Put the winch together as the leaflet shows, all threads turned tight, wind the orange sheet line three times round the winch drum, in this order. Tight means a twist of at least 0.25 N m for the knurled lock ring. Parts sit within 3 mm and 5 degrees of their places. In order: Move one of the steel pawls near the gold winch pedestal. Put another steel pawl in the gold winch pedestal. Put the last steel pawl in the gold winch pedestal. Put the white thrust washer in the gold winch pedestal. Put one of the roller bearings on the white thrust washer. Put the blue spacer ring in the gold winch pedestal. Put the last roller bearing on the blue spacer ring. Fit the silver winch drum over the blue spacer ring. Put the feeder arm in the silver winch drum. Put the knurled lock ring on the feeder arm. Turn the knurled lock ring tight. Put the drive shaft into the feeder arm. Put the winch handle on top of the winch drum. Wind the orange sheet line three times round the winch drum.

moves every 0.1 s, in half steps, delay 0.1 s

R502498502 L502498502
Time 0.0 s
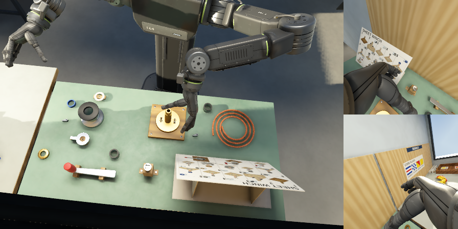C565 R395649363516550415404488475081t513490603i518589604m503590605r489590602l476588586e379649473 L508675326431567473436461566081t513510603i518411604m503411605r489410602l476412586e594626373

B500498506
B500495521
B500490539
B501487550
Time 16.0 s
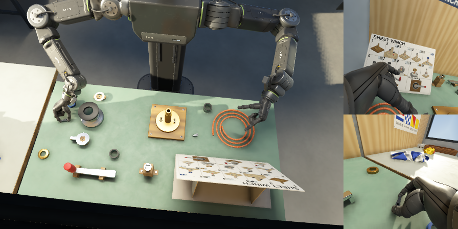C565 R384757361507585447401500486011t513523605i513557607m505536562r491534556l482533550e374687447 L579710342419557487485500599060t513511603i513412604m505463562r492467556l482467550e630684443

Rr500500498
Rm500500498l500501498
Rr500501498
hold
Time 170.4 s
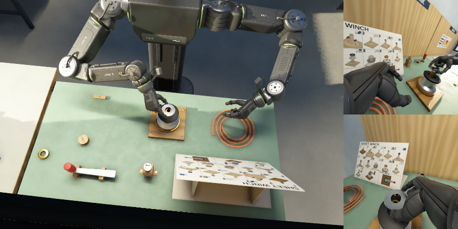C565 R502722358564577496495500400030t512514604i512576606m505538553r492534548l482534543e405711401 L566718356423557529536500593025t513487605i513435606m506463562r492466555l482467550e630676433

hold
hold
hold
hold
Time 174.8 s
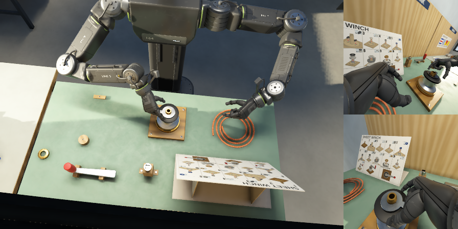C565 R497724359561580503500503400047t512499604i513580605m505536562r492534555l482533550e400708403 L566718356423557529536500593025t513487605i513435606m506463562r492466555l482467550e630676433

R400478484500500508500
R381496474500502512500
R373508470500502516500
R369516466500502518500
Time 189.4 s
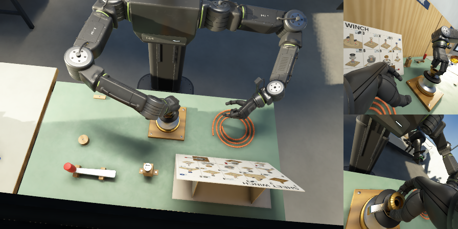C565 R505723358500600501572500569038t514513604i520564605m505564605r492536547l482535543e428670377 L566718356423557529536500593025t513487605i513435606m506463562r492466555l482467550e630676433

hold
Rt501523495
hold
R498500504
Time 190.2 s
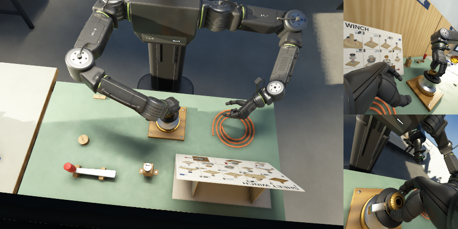C565 R505725358499600501572500569038t512513604i520564605m505564605r492536547l482535543e427671377 L566718356423557529536500593025t513487605i513435606m506463562r492466555l482467550e630676433

R498498502498582500500
R496498502498608500500e441446527
R496498502500620498500
R498498502500622498500e483382530
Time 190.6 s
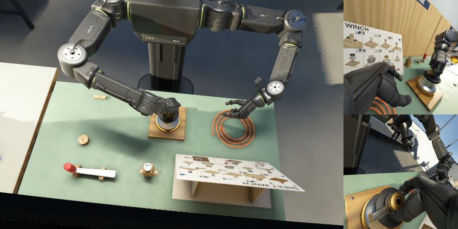C565 R505725358498600500596502529038t512513604i520564605m505564605r492536547l482535543e418663380 L566718356423557529536500593025t513487605i513435606m506463562r492466555l482467550e630676433

R498498502500604496500e523360528
R498498502500582496500
R498498502498564498500e583362528
R496498504500554500500e568404521
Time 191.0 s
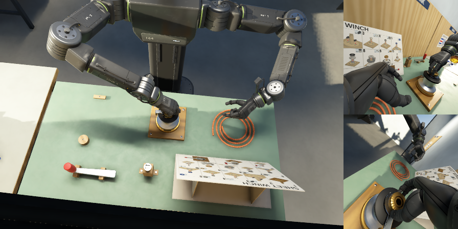C565 R505725358500600500596500473038t512513604i520564605m505564605r492536547l482535543e424641385 L566718356423557529536500593025t513487605i513435606m506463562r492466555l482467550e630676433

R496498506500552500500
R496500506502566500500
R496500502500594500500
R496498500498618498500t506522495
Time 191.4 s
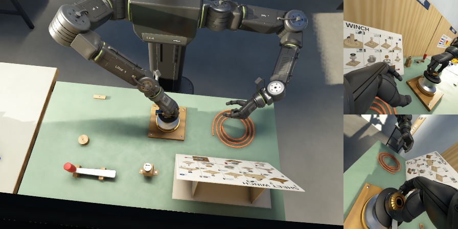C565 R505725358499600501583501444038t510514604i520564605m505565605r492536547l482535543e425640385 L566718356423557529536500593025t513487605i513435606m506463562r492466555l482467550e630676433

R498498500496630498500e539546467
R498498502496620498500
R500498502496598500500e572506479
R498498504498566500500e560492491
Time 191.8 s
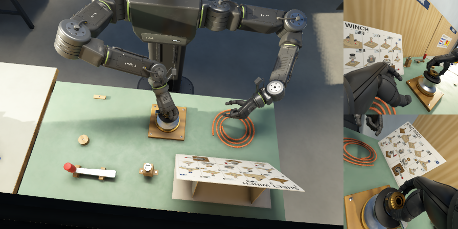C565 R505725358501600500529500404038t513514604i520565605m505565605r492536547l482535543e432646380 L566718356423557529536500593025t513487605i513435606m506463562r492466555l482467550e630676433

R498498504
R498498504500516500500
hold
hold
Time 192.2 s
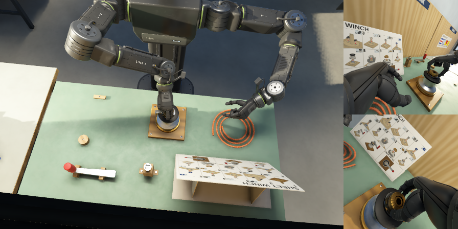C565 R505725358501600500508500400038t513514604i520564605m505565605r492536547l482535543e437644380 L566718356423557529536500593025t513487605i513435606m506463562r492466555l482467550e630677433

hold
Rt502516497i499490498m500492498
Rt501505500i500497500m500498500
Rt500499500i500501500m500501500
Rt500499500i500501500m500501500
Rt500498500i500502500m500501500
Rt500498500i500502500m500502500
Rt500494500i500506500m500506500r500500501l500500501
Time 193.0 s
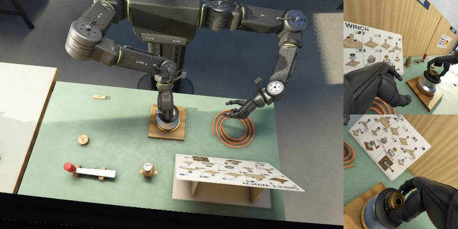C565 R505725358501600500507500400044t513511605i521568605m505568605r492536547l482535543e437644380 L566718356423557529536500593025t513487605i513435606m506463562r492466555l482467550e630677433

Rt500492500i499508500m500510500r500498503l500499503
Ri499506500m500507500r500498505l501497504
Rm500503500r500499503l500499503
Rt500499500r500500502
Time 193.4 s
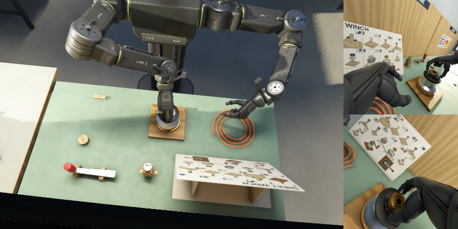C565 R505725358501600500507500400059t512503605i520575605m505576605r492534551l482533546e437644380 L566718356423557529536500593025t513487605i513435606m506463562r492466555l482467550e630677433

Rm500499500r500500502l500500501
R498500500l500500502
R498498494
R498498488r500500502
R502498482l501500501
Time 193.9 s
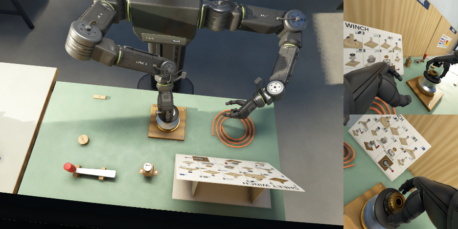C565 R505725357501600500507500400059t512503605i520575605m505575605r492534553l481534548e436644380 L566718356423557529536500593025t513487605i513435606m506463562r492466555l482467550e630677433

R510500478500498500500r500500502
R526500480500486500500
R538498479500474500500l500500501
R541498471498466500500t502505501
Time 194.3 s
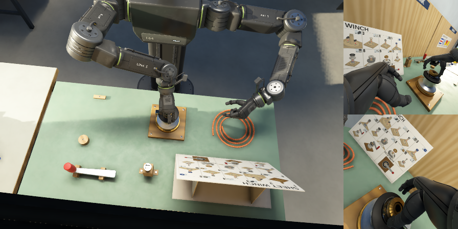C565 R508725354500600500513500401065t511497604i520575605m505575605r492534555l482533549e438646379 L566718356423557529536500593025t513487605i513435606m506463562r492466555l482467550e630677433

R533498463498462500500t502508501
R517498458498460498500t500510501l500499501
R497498460500460498500t498512501e464528497
R479500468500460498500t494511500
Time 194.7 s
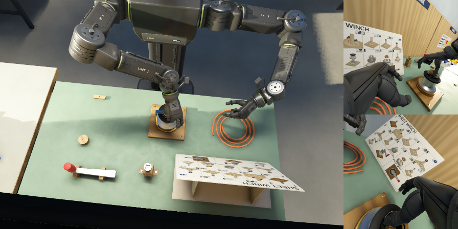C565 R513725348500600500534500406061t521501605i520575605m505575605r492534555l482533550e437648378 L566718356423557529536500593025t513487605i513435606m506463562r492466555l482467550e630676433

R466500481498460498500t492508500
R458502497498458498500t487503500
R460502517498458500500t488496500
R471502535500458500500t490491500
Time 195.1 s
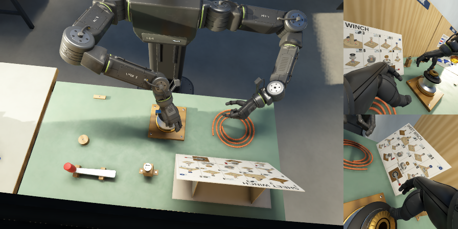C565 R508725345501600500554500416046t512517604i520575605m505575605r492534555l482532551e427650380 L566718356423557529536500593025t513487605i513435606m506463562r492466555l482467550e630676433

R483500550500460500500t494487499
R501500556500460500500t499486499
R517500558500460500500t503487500e500488504
R533498549500460500500t506490500
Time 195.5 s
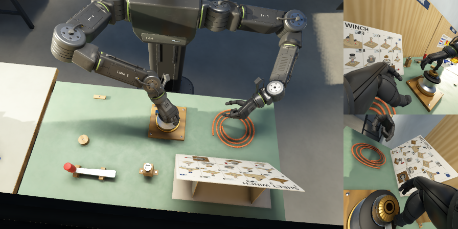C565 R507726353500600500572500430060t502503603i520575605m505575605r492534555l482532551e423649382 L565718356423557529536500593025t513487605i513435606m506463562r492466555l482467550e630676433

R545498539500460500500t509495501
R552500523502460500500t511500501
R552500505502462500500t510504501
R544500485500462498500t506507501e540506487
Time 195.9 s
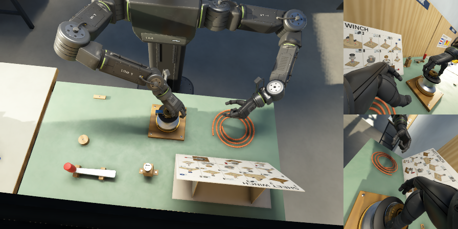C565 R514726358499600501586501448067t515495604i520575605m505575605r492534555l482532551e429646381 L566718356423557529536500593025t513487605i513435606m506463562r492466555l482467550e630676433

R532498473500462498500t502509501e518522488
R511498466498460498500t497509501e496540488
R495498466500460498500t495508501
R475500470500458498500t491505500
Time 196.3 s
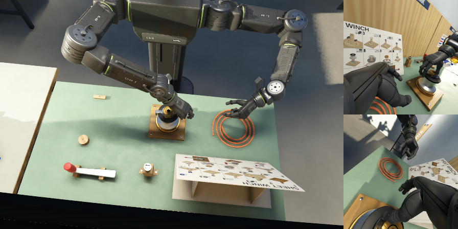C565 R519726354500600501595501468054t525508604i520575605m505575605r492534555l482532551e431651379 L566718356423557529536500593025t513487605i513435606m506463562r492466555l482467550e630676433

R462500483500458498500t489498500
R452500501500458498500t489492500
R448502521500460500500t487485500
R457502541500460500500t491480500
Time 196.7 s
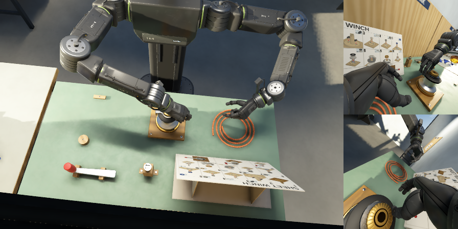C565 R513725352500600500600500490044t508518603i520575605m505575605r492534555l482532551e423661379 L566718355423557529536500593025t513487605i513435606m506463562r492466555l482467550e631676433

R469502557500460500500t498478500
R487500562500460500500t504483499e484516504
R503498562500460500500t508491500
R519498554502460500500t509498500
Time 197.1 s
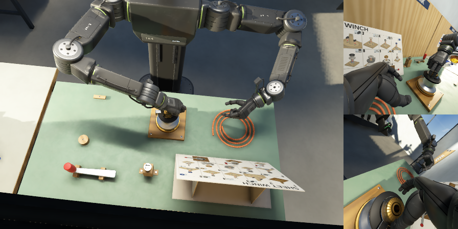C565 R509726361500600500599500513069t504493602i520575605m505575605r492534555l482532551e419664380 L565718356423557529536500593025t513487605i513435606m506463562r492466555l482467550e630677433

R531498541502460500500t510503501
R540498525502462500500t508507502
R540498507500462500500t503510501
R534500489500460500500t498511501
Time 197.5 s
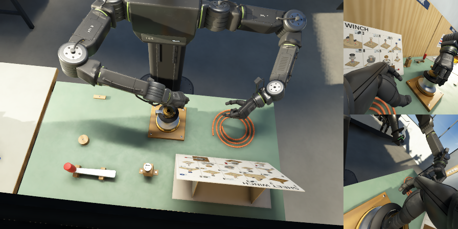C565 R515726366500600501594500534068t521494603i520575605m505575605r492534555l482532551e425668377 L565718356423557529536500593025t513487605i513435606m506463562r492466555l482467550e630677433

R524500476500460498500t495511501
R507500466500460498500t491508501
R489502460500460498500t487502501e534518489
R469502467500458500500t487495500e518506496
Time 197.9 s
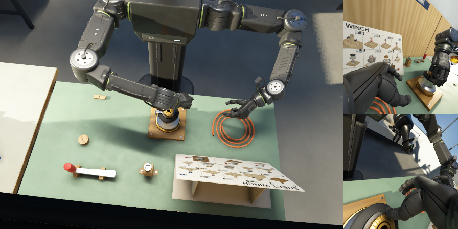C565 R518725362500600501584500554047t522516604i520575605m505575605r492534555l482532551e432672375 L566718356423557529536500593025t513487605i513435606m506463562r492466555l482467550e630676433

R452502479500458500500t486489500e506500498
R442502497498460500500t489483500e494498502
R440500511500464500500t496481500e482494504
R456500513500474500500t502483500e490494502
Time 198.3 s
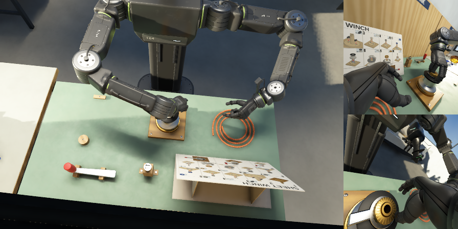C565 R511726360500600500570500572055t499507602i520575605m505575605r492534555l482532551e432672375 L566718356423557529536500593025t513487605i513435606m506463562r492466555l482467550e631676433

R472500509t510489501e498492500
R482500496t510496501e500492500
R482500486500500502500t511500501e500492500
R484500484t506505501e500496500
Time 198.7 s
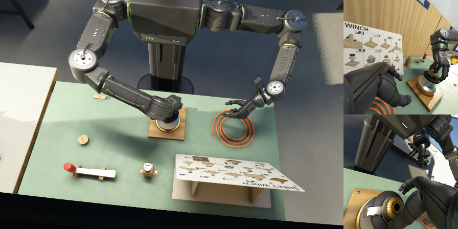C565 R507726360500600501565499576066t510497603i520575605m505575605r492534555l482532551e430670376 L566718356423557529536500593025t513487605i513435606m506463562r492466555l482467550e630676433

R486500488t503506501e500498500
R492498494t501505501e502496500
hold
hold
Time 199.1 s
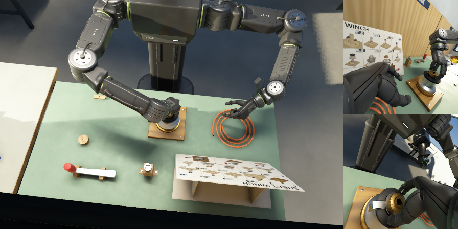C565 R505726358499600501565500576060t513502604i520575605m505575605r492534555l482532551e430670376 L566718356423557529536500593025t513487605i513435606m506463562r492466555l482467550e630676433

Rt500501500
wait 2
Rt500501500
Rt500507500i500494500m500494500
Rt500512500i500488500m500488500
Rt500512500i500488500m500488500
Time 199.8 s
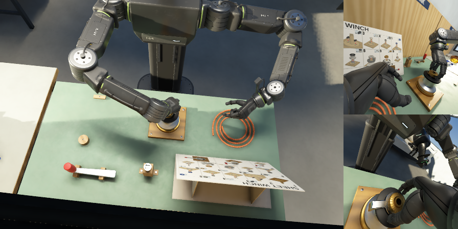C565 R505726358499600501565500576053t513507604i520572605m505572606r492534555l482532551e430669376 L566718356423557529536500593025t513487605i513435606m506463562r492466555l482467550e630676433

Rt500511500i500489500m500488500
Rt500503500i500501500m500501499l500500499
Rt501511498i499498499m500498498r500500498l501500498
Rt501521496i499494498m500494497
Rt501522495i499491498m500492497r500500498l501500498
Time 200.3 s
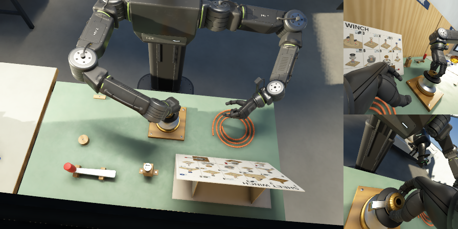C565 R505726358499600501565500576040t513512604i520565605m505565605r492534554l482532549e430669376 L566718356423557529536500593025t513487605i513435606m506463562r492466555l482467550e630676433

Rt502523495i499488498m500488497r500500498l501500498
Rt502523495r500500498
Rr500500498l500500498
Rr500500498l500500498
hold
Rr500500498l500500498
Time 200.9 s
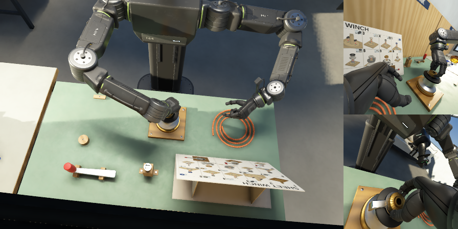C565 R505726358499600501565500576039t512513604i520564605m505564605r492534550l483533545e430669376 L566718356423557529536500593025t513487605i513435606m506463562r492466555l482467550e630676433

R498500504500520500500
R498500502500552500500t503524494r500500498l500501499
R498498502500576500500e442484519
R498498502500584498500
R498498504500572498500r500501499l500501499e454472519
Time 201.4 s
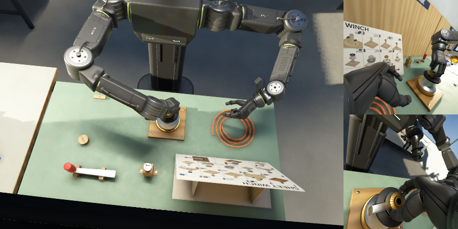C565 R505726358499600501584501555038t512513604i520564605m505564605r492534549l482533544e423667378 L566718356423557529536500593025t513487605i513435606m506463562r492466555l482467550e630676433

R498498504500552498500
R498498504500530498500
R498498504500514498500
Rt505524494r499501499l500501499
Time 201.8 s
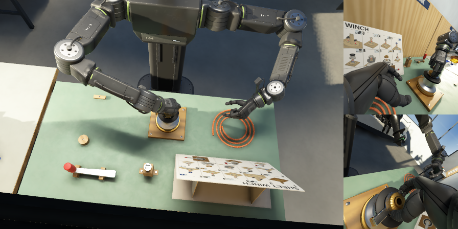C565 R505726358500600501596500529038t511513604i520564605m505564605r492535548l482534543e419664380 L566718356423557529536500593025t513487605i513435606m506463562r492466555l482467550e630676433

hold
hold
R500500502500536500500e492468508
R500500502500570500500
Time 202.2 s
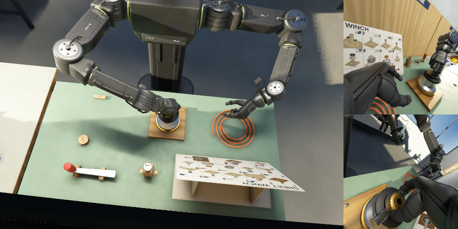C565 R505726358500600501596500527038t511513604i520564605m505564605r491536547l482535542e418663380 L566718356423557529536500593025t513487605i513435606m506463562r492466555l482467550e630676433

R500498502500592500500
R500498502500590500500t506524495e540362525
R498498500500570498500
R498498500500548498500e558400521
